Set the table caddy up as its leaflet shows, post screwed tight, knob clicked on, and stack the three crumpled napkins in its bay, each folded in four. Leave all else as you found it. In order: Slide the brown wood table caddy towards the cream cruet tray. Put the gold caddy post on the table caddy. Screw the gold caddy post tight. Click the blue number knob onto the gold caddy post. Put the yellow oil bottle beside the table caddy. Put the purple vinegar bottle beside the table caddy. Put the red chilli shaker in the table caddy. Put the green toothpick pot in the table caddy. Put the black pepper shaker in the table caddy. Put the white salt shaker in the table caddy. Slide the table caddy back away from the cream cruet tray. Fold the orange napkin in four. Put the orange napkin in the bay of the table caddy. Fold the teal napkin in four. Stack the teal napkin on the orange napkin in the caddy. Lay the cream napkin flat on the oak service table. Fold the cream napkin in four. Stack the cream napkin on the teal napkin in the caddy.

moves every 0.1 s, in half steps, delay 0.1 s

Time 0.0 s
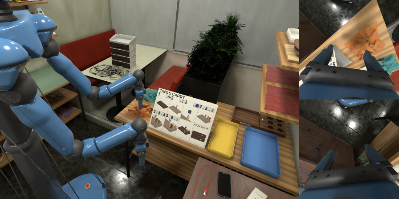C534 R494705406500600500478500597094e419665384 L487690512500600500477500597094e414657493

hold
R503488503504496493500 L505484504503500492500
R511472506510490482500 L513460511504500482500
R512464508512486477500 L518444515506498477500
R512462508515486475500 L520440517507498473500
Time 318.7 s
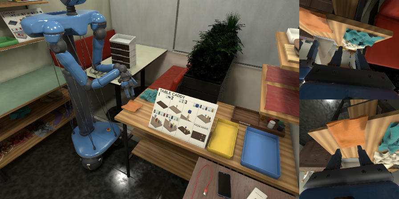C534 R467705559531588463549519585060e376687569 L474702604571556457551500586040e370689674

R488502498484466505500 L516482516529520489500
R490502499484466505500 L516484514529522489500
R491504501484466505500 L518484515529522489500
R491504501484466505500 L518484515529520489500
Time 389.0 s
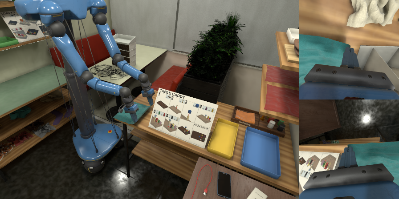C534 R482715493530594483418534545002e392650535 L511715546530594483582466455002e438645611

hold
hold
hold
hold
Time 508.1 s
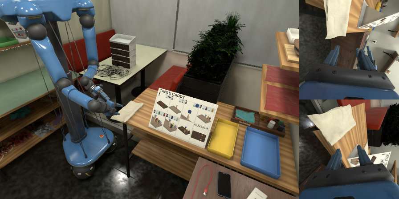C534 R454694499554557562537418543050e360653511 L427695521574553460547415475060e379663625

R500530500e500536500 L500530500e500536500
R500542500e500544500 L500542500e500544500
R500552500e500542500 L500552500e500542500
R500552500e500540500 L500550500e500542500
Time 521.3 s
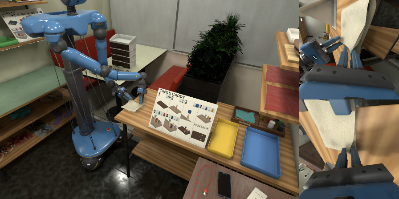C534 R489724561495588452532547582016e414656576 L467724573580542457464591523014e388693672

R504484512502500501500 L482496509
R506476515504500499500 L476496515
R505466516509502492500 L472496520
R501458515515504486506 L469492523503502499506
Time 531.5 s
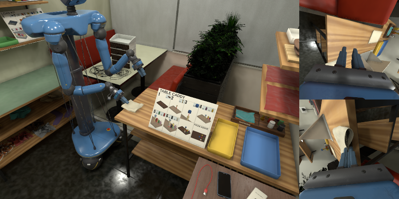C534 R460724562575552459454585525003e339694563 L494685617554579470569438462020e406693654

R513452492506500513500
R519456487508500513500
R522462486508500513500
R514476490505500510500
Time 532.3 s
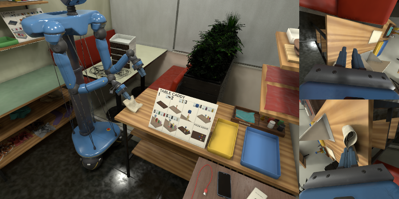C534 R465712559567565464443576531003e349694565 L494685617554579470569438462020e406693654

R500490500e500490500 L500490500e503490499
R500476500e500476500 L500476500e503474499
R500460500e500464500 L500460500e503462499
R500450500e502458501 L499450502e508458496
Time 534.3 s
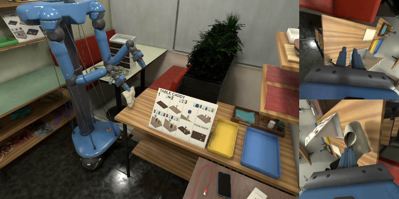C534 R465691559567564463443576531003e349673565 L494664617554579470569438462020e406672654

hold
hold
hold
hold
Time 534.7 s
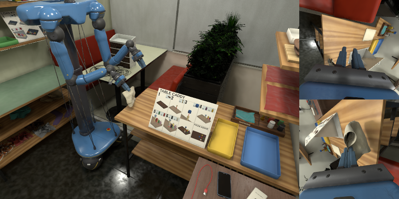C534 R465691558567564463443576531003e349673565 L494664617554579470569438462020e406672654

hold
hold
hold
hold
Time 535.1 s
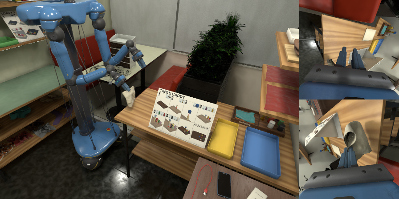C534 R465691558567564463443576531003e349673565 L494664617554579470569438462020e406672654

hold
hold
hold
hold
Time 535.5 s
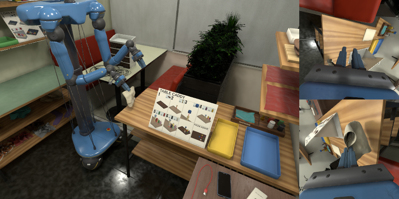C534 R465691558567564463443576531003e349673565 L494664617554579470569438462020e406672654

hold
R503468478500508500500
R505438455501518503500
R506430445501520503500
R505434442501520503500
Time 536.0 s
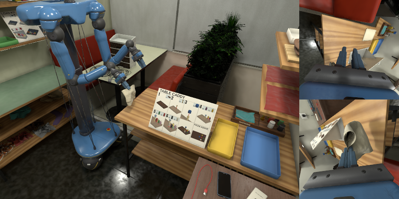C534 R466681551563565458446576537003e355672566 L494664617554579470569438462020e406672654

R504436438501522503500
R503440434501524503500
R498444430501526503500
R493448426502526501500
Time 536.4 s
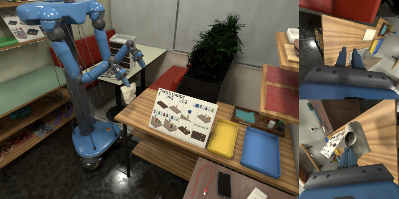C534 R466669538554567449451574546003e364670565 L494664617554579470569438462020e406672654

R490452425502524501500
R488456424502524501500
R484458423502524501500
R480460422501522503500
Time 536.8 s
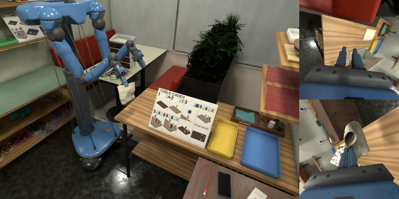C534 R464659521544568441460573555003e374667562 L494664617554579470569438462020e406672654

R478462421501522503500
R476466422500524500500
R474466421500524500500
R472466421502522501500
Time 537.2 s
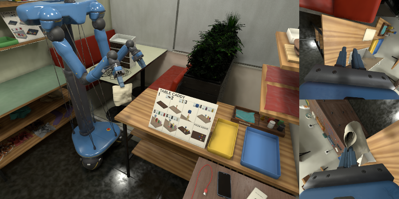C534 R459651504532569435470572562003e381664556 L494664617554579470569438462020e406672654

R469468422502524501500
R469472424501524503500
R467472423502522501500
R465472423502520501500
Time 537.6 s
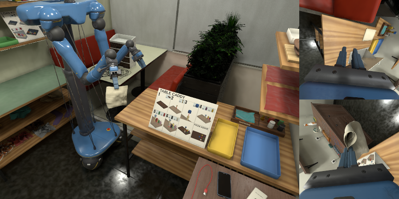C534 R452644484519571432482571568003e388658545 L494664617554579470569438462020e406672654

R465474423502518501500
R462474424504514499500
R461474428504512499500
R459476427504514499500
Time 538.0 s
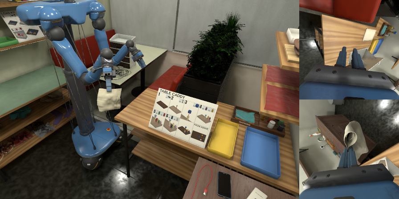C534 R445639469511572432489569572003e390655537 L494664617554579470569438462020e406672654

R457478428504514499500
R454476430504512499500
R452478431504512501500
R452480431504512501500
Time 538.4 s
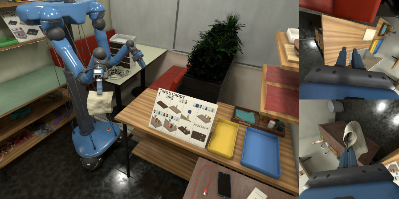C534 R435634453505575434496566575003e390649527 L494664617554579470569438462020e406672654

R449480432504512499500
R447480432504512499500
R446482433504512499500
R446484435504512499500
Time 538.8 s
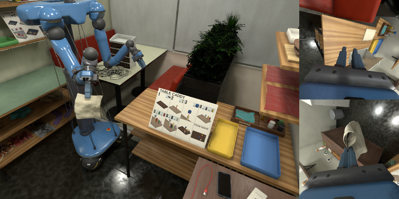C534 R424630437499577436503564577003e388644516 L494664617554579470569438462020e406672654

R443484437503512499500
R441486436503512499500
R441486438504510501500
R440486440504510501500
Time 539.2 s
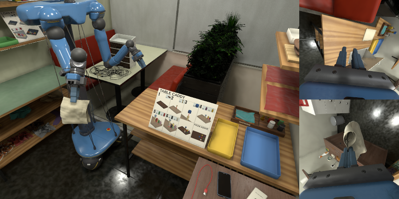C534 R411627423493579439510561578003e384638506 L494664617554579470569438462020e406672654

R438490439504512499500
R436492440503512499500
R435492442503510499500
R440492446504510499500
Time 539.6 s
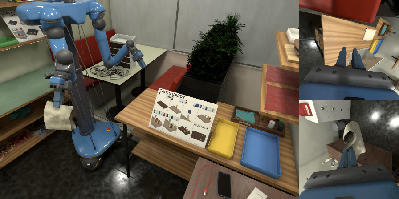C534 R398625409488581442517559579003e378632496 L494664617554579470569438462020e406672654

R462494468
R488498492
L501500503
hold
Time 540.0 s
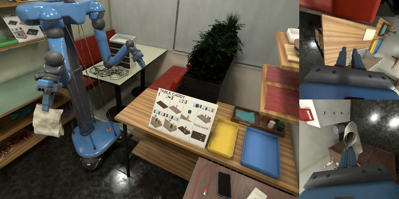C534 R391624403487582444519557580003e374627492 L493664617554579470569438462020e406672654

hold
hold
hold
B500499501
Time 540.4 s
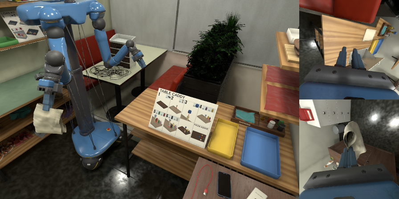C534 R391624404486582444519557580003e374628492 L494664617554579470569438462020e406672654

B499496504
B499493508
R499500497500502500500 B499490511
R499500497 B498487514
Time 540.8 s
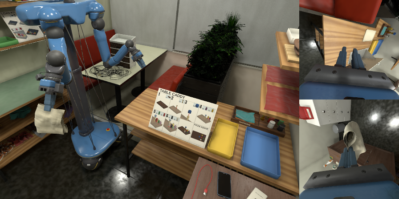C534 R394624403487582444518558580003e375628491 L493664618555579471570438464020e405672653

B497483518
B497480521
B497477524
B497474527
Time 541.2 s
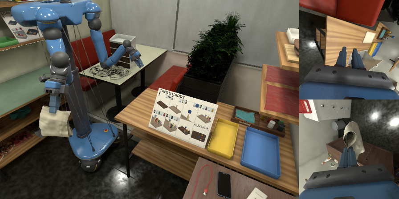C534 R402624399490582443514558581003e378627487 L488664620556579474572438468020e399672651

B496471530
B496469533
B496467536
B496464539
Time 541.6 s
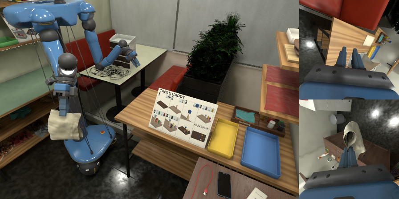C534 R415624394496582443506558582003e382627479 L479664623558579480574438475020e388672644

B495461541
B495459543
B495457545
B495455548
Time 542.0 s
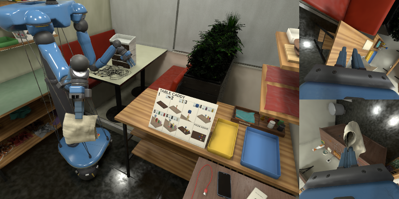C534 R434624390503582443496558582003e390627470 L468664625561579487577438485020e375672635

B495453550
B495452551
B494450553
B494449555
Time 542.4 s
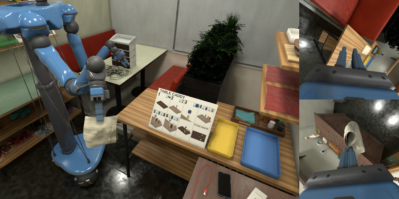C534 R457624388512582444483558580003e402627461 L454664625562579497579438497020e362672621

B495448556
B495447556
B494446557
B494445558
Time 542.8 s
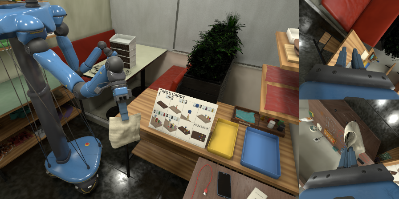C534 R483624390522582447469558576003e416627452 L439664623561579508578438510020e349672604

B494445558
R500500500500498500500 B494445559
B494445559
B494445558
